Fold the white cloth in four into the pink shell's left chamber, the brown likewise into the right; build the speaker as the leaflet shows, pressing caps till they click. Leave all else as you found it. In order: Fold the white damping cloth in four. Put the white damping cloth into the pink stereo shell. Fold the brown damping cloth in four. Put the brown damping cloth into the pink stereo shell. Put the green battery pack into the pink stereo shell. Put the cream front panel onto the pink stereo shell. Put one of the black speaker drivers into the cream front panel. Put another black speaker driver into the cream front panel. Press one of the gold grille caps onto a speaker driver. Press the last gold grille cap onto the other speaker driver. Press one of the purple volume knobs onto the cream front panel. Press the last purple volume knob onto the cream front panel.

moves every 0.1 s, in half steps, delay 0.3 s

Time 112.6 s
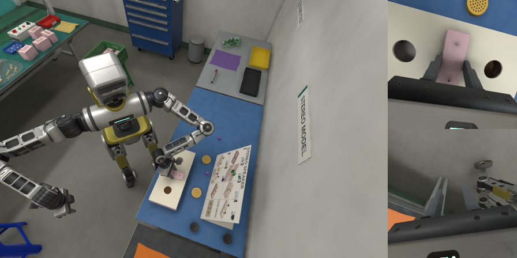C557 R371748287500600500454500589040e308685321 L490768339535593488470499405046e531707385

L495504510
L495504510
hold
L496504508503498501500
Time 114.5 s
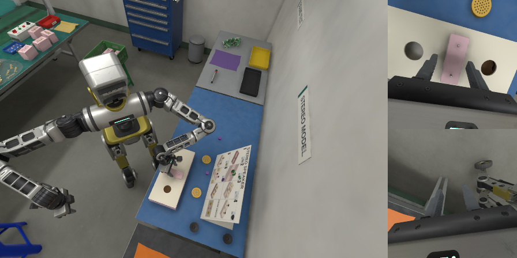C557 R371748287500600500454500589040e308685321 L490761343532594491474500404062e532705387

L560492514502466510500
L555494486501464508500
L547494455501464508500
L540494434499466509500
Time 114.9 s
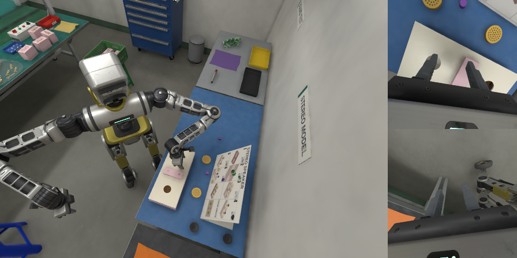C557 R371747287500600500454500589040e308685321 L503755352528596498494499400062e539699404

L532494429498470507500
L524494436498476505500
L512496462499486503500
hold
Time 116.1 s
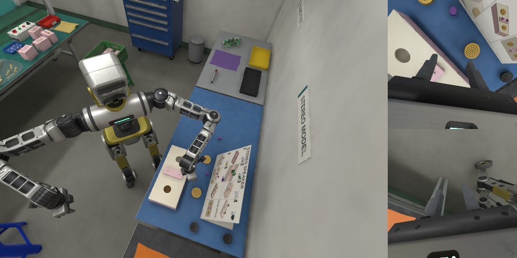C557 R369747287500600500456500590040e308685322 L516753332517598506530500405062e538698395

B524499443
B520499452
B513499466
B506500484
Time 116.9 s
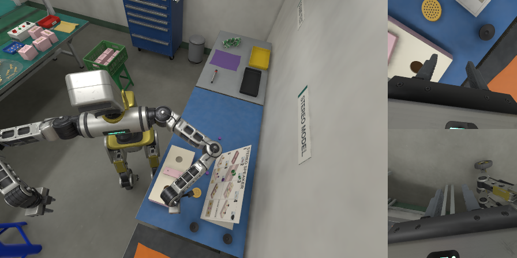C557 R346748287500600500481500598040e295685338 L500753294519598502505501400062e537698348

hold
hold
L515512484499496504503
L532524465498494507506
L544536452500490511500
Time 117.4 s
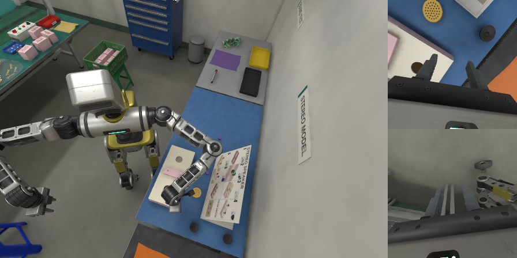C557 R347747287500600500480500598040e296685337 L500753295518598501506500400062e537698349

L552540443498488513504
L554542438496488512500
L554544438496490512503
L553548440498490511500
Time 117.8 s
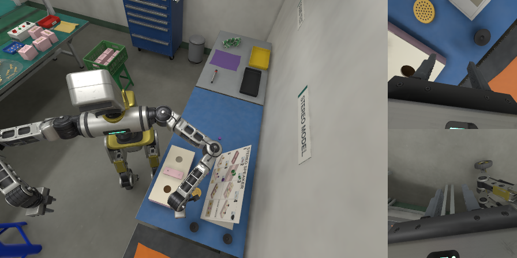C557 R347747287500600500480500598040e296685337 L505757290515599502509500400068e537700348

L549550446498490511500
L531554463496492508500
L515554482
L504534494
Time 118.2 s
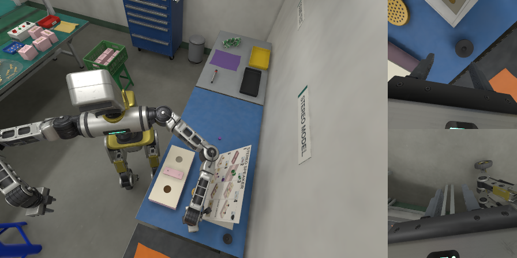C557 R347747287500600500480500598040e296685337 L519768275504600502519501402075e533704344

L499510498
hold
hold
L498514501
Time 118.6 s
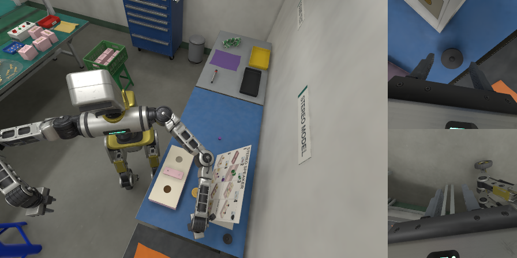C557 R347747287500600500480500598040e296685337 L523778270500600500522500403075e528709340

L496524501500500500489
L496522499e494504496
L497512499e497500497
L497504499e499498498
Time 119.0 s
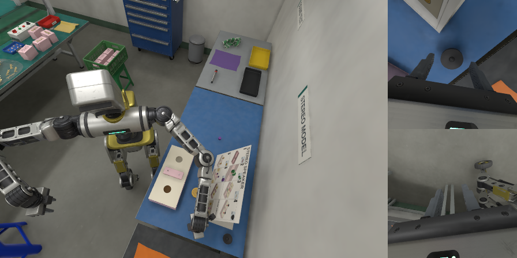C557 R347747287500600500480500598040e296685337 L523779270500600500522500403075e528709340

hold
hold
L500500500500500500471
hold
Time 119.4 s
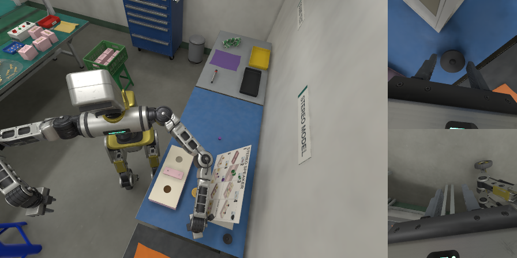C557 R347747287500600500480500598040e296685337 L522783270500600500522500402064e527710339

hold
hold
L500498500
L500490500
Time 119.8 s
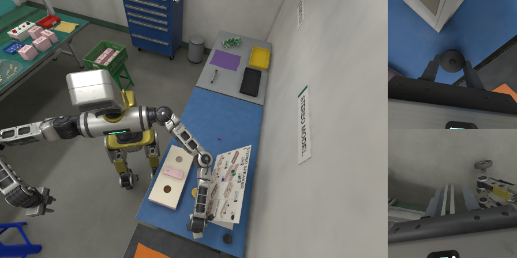C557 R347747287500600500480500598040e296685337 L522783270500600500522500402049e527710339

L500478500
L500460500
L500448500
L501464502
L500488500
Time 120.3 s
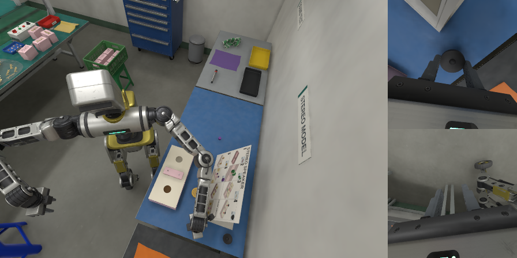C557 R347747287500600500480500598040e296685337 L522780270500600500522500402049e528709340

hold
hold
L493472509
L482444521500502500500
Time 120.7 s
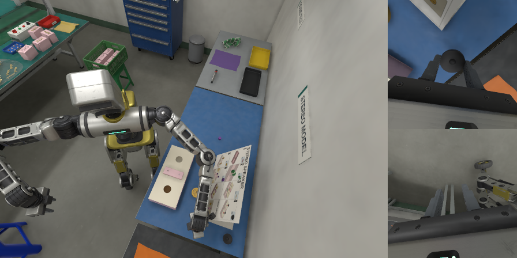C557 R347747287500600500480500598040e296685337 L522773270500600500522500402049e530706341

L466432542500506500500
L450438561501510502500
L441444571501512502500e532476542
L436452575503512501500
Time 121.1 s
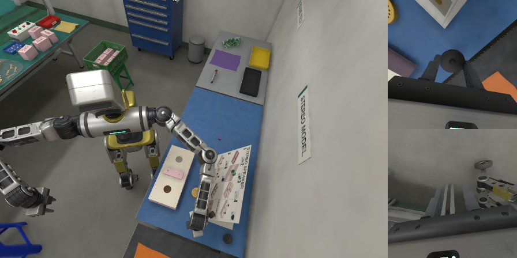C557 R347747287500600500480500598040e296685337 L520767272500600500522500402049e532704343

L433466578502512499500
L431478580503512501500
L430492583503512501500
L430506583503514501500
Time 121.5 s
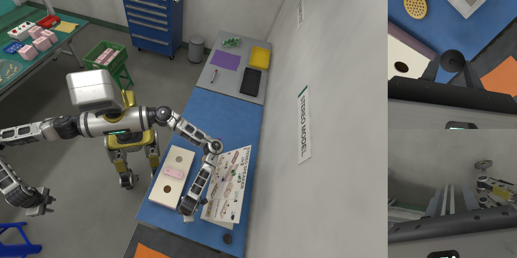C557 R347747287500600500480500598040e296685337 L508754286500600499513499401049e539699352

L430520583503514501500
L434534577501512502500e500510506
L452548556500508500500e496518501
L471552532500504500500e494524500
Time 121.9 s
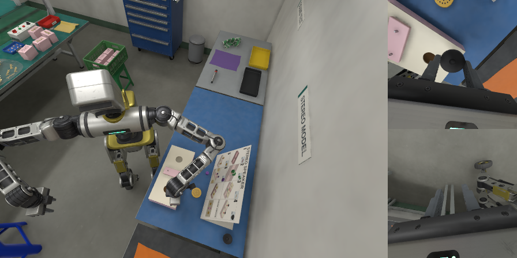C557 R347747287500600500480500598040e296685337 L493752304500600500503500400049e542699357

L486536514501502502500
hold
hold
hold
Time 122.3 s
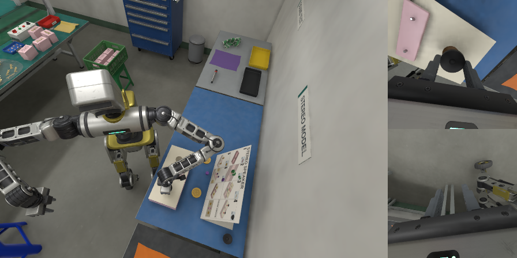C557 R347747287500600500480500598040e296684337 L482761317500600500497500400049e541703358

hold
L500512500
L500526500
L500528500
L500524500
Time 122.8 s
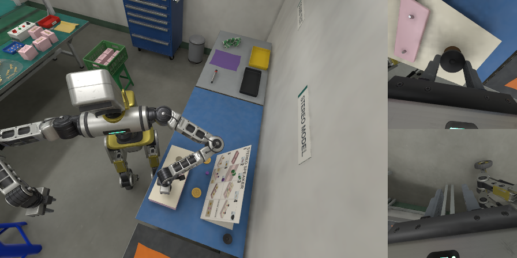C557 R347747287500600500480500598040e296684337 L481763317500600500497500400049e541704358

L498522501
L500520500
L500512500
hold
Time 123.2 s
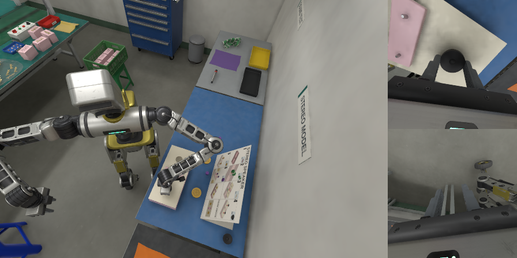C557 R347747287500600500480500598040e296684337 L482768317500600500497500400049e540706359

hold
L500502500500500500517
L500500500
hold
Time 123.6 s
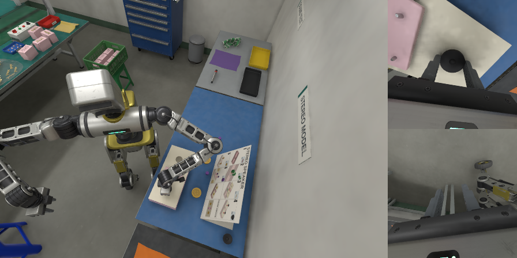C557 R347747287500600500480500598040e296684337 L481771317500600500497500400049e540707359

L500498500
hold
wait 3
L503472501
L509444501
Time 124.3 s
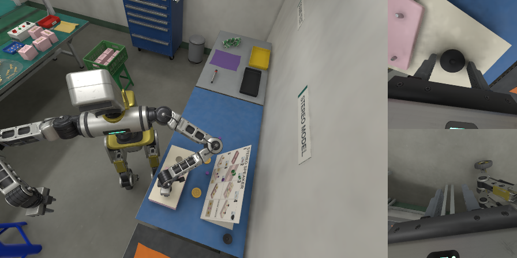C557 R347747287500600500480500598040e296684337 L481771317500600500497500400066e540707359

L532436501501498496500
L563444503502496493500
L585462505502494493500
L596480506499494492500
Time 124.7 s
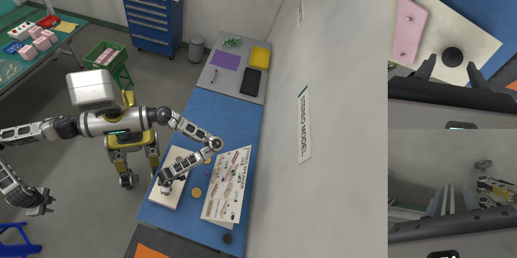C557 R347747287500600500480500598040e296684337 L483763317500600500497500400066e541705359

L599486504500494489500
L598488505500494489500
L587488505501494491500
L568490505500494494500
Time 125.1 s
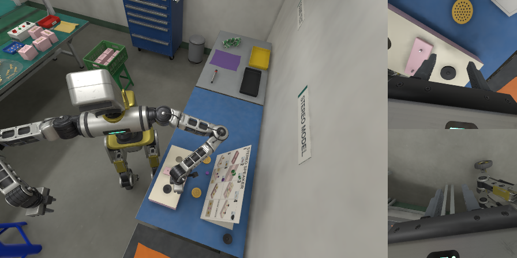C557 R347747287500600500480500598040e296684337 L502755318506600500501500400066e546697371

L537496502
L513500500
hold
hold
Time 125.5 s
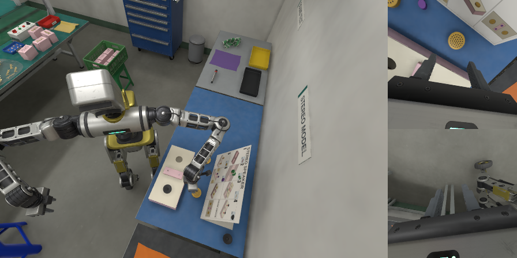C557 R347747287500600500480500598040e296684337 L519753319512599500506500400066e548693381

hold
hold
L498500501
L497500499
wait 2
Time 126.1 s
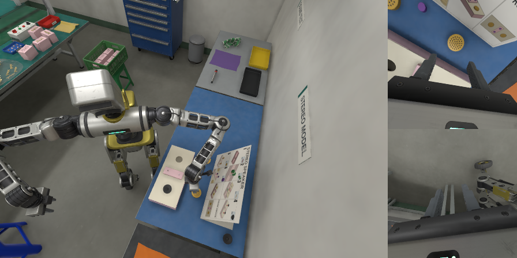C557 R347747287500600500480500598040e296684337 L520753319512599500506500400066e548693382

hold
B495500495
B483500481
L499500503 B470501464
R496498506 L497498503 B462502456
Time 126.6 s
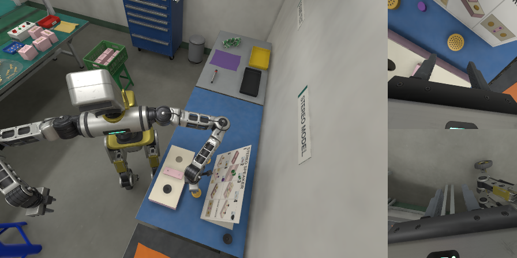C557 R347747287500600500480500598040e296684337 L520753319512599500506500400066e548693382

B465501460
B478500474
L501502497 B497500489
R504502492 L501502497 B516500491
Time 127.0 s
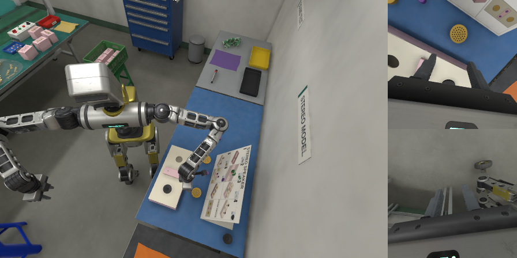C557 R338748302500600500488500599040e290685360 L513753320512599500498500400066e545693380

L501502497502500499500 B533500483
B545499475
R497502499 L499502496 B549499472
B546499473
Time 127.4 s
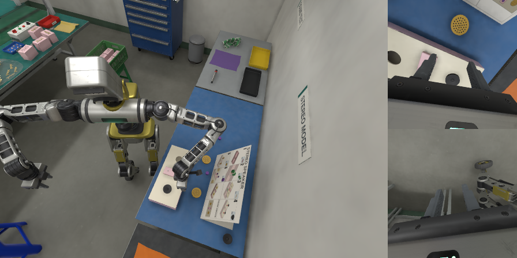C557 R330747314500600500495500600040e287684371 L506753319512599498490499400066e544693376

B535499478
B519500488
hold
hold
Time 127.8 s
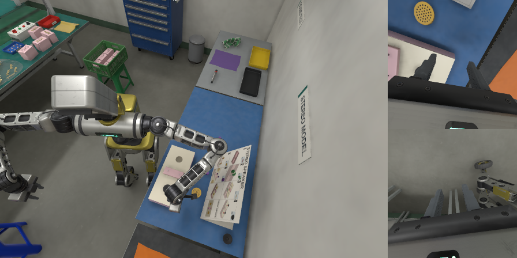C557 R324748300500600500503500600040e286685361 L499753291512599498482500402066e542693345

hold
hold
hold
hold
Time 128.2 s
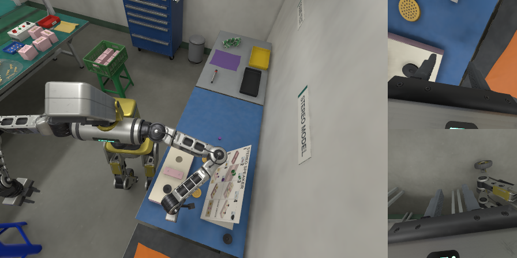C557 R322747297500600500505500600040e285684359 L497753285512599498480501402066e541693338

L524502483500494500500
L548504463499488498503
L569508449499484496500
L579512443500482494500
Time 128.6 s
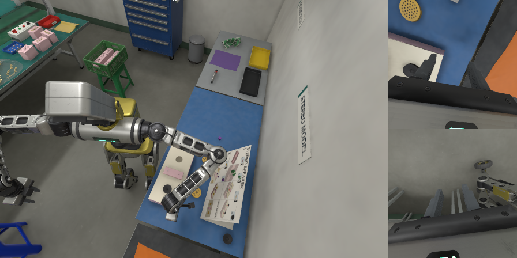C557 R322747297500600500505500600040e285684359 L498753285512599498480500402066e541693338

L584518444498480490500
L585524446498480488500
L585528448499480485500
L588530449500482483500
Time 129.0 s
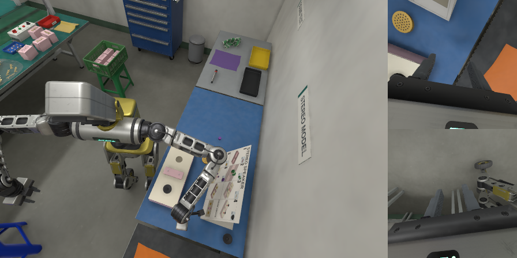C557 R322747297500600500505500600040e285684359 L512755275515599500492501400069e540694337

L589532453499482481503
L591530456501482480500e475510456
L593528464503484478500
L597524473502486476500
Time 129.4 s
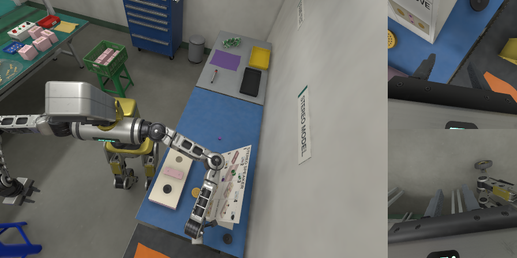C557 R322747297500600500505500600040e285684359 L531761263525597503507501400069e537697330

L599522496503490473500
L595522515503496473500
L566538518501500480503
L534550511502500489500
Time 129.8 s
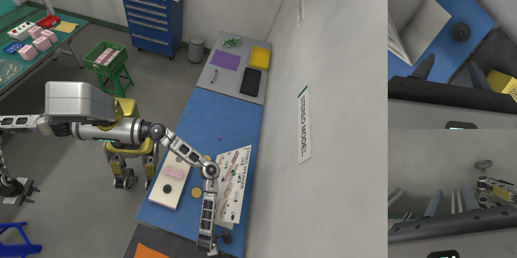C557 R322747297500600500505500600040e285685359 L551767256539592509520501402072e532700321

L511534502
L502512499
hold
hold
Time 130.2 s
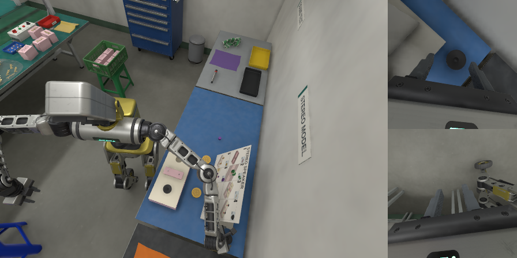C557 R322747297500600500505500600040e285685359 L566775259551585512523500403075e529704320

hold
hold
hold
hold
hold
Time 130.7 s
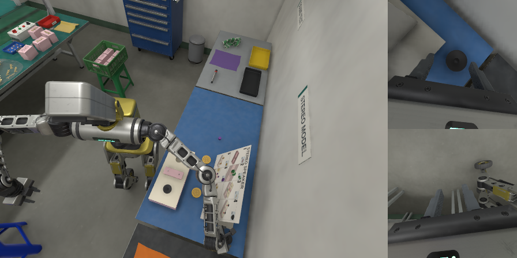C557 R322747297500600500505500600040e285684359 L566777259552585512522500403075e529705319

L502498499
hold
L500500500
hold
L502502499
L510510492
L518520485500500500488
L513520489
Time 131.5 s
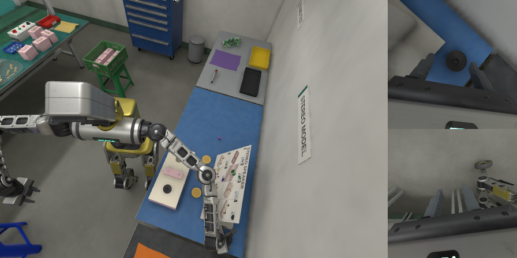C557 R322747297500600500505500600040e285684359 L567777259552585512522500403075e529705319

L503516497
L500508500
hold
hold
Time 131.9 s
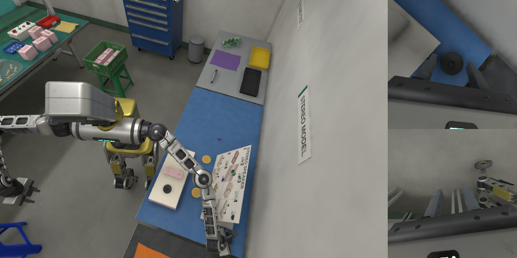C557 R322747297500600500505500600040e285684359 L569780257552585512523500403063e525707315

L500500500500500500472
hold
hold
hold
L500498500
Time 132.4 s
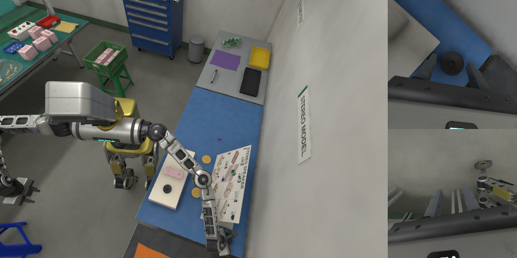C557 R322747297500600500505500600040e285684359 L569781257552585512523500403052e525708315

L500490500
L500478500
L500460500
L500448500
L500464500
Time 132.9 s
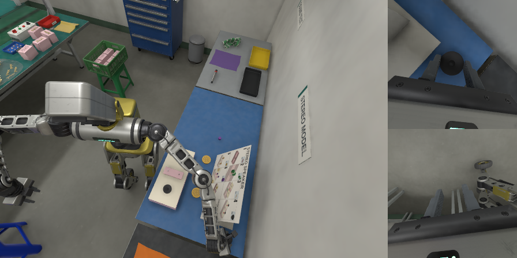C557 R322747297500600500505500600040e285685359 L569780257552585512523500403049e525708315

hold
hold
hold
L487478494500506500500
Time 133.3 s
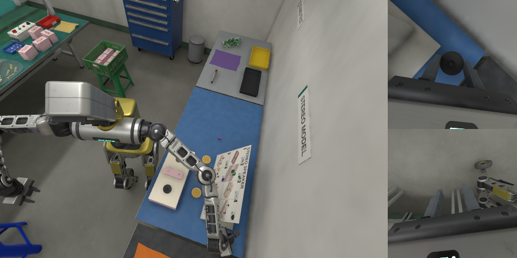C557 R322747297500600500505500600040e285684359 L569772257552585512522500403049e528704318

L469456484500512500500
L445456471500518500500e507476502
L422470460500526500500
L411478460500530500500
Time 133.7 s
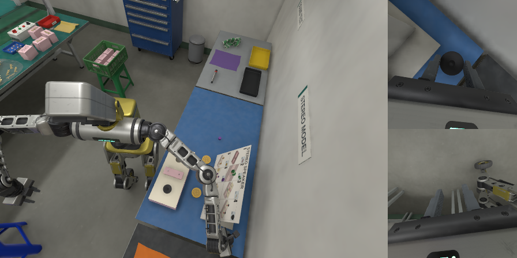C557 R322747297500600500505500600040e285685359 L567768256552585510519500402049e529703318

L407482466500532500500
L404482475500532500500
L402482487501534502500
L404482501501534502500e506488504
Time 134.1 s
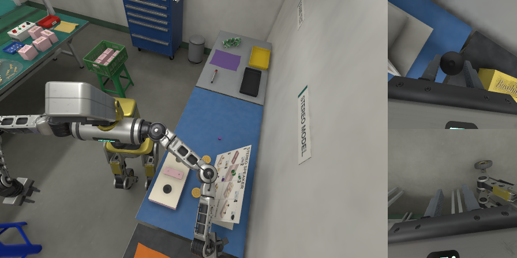C557 R322747297500600500505500600040e285685359 L550762247553585499499500400049e530699318

L407482515500534500500
L408482529500534500500
L411484541501534502500
L417484552503532501500
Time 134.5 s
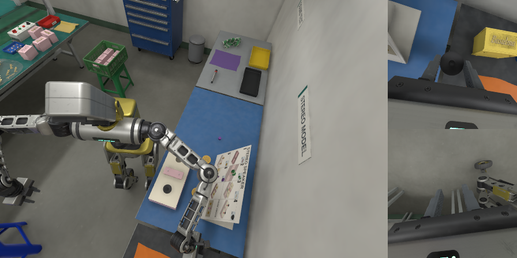C557 R322747297500600500505500600040e285685359 L528758246551585485473500404049e530698318

L422486556502530499500
L434488552500526500500
L447490543500520500500
L472494523
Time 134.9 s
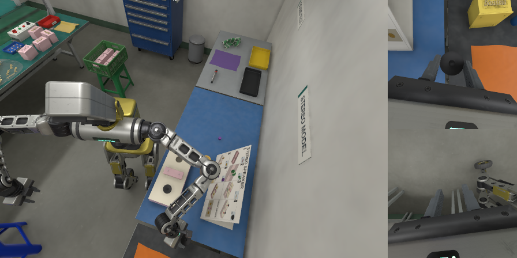C557 R322747297500600500505500600040e285685359 L509754255546585473449500414049e533697322

L492498507503502501500
hold
L502500499500500500500
B499500501
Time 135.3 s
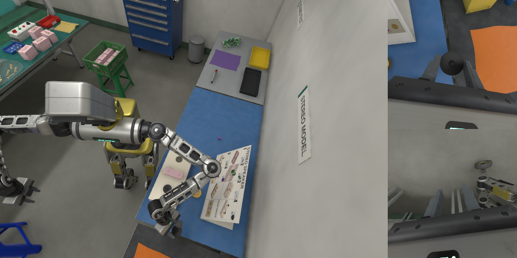C557 R322747297500600500505500600040e285685359 L499752263542585468439500421049e534697324

B494500508
L500500500 B485500520
B475499534
R503498501 L501498504 B466498546
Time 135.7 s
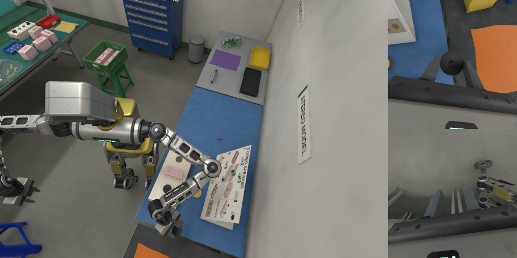C557 R322747297500600500505500600040e285685359 L500752263542585468439500421049e534697324

L501498504 B458498557
B452498565
L501500504 B449497570
L501500502 B448496571
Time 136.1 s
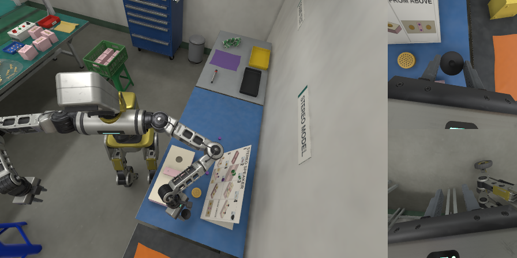C557 R332747299500600500493500600040e288684356 L512752286545585473449500414049e538697346

B449496570
B452497567
B457498560
B464498550
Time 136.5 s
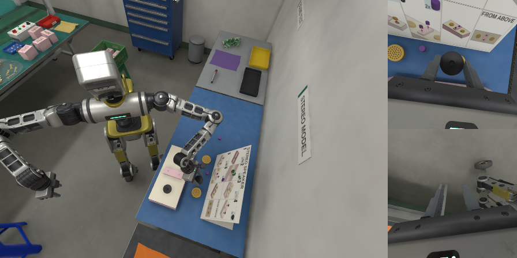C557 R347747305500600500475500597040e293684352 L527752327549585482466500406049e541697395

B472499538
L499500496 B482499526
B492500512
R499502498 L500500494
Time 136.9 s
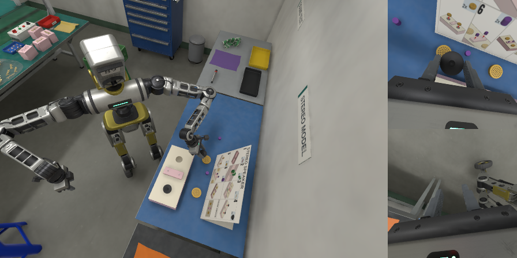C557 R362747314500600500456500590040e299684349 L533752371552585492485500401049e534697437

hold
R498500501
hold
hold
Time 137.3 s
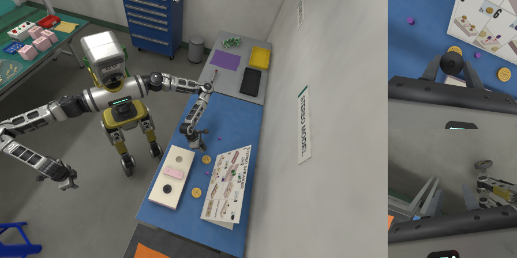C557 R364747315500600500453500588040e301684348 L533752377552585494489500401049e531697448

hold
L478502491500508500500
L451504484500516500500
L432506476500524500500
L421508471500528500500
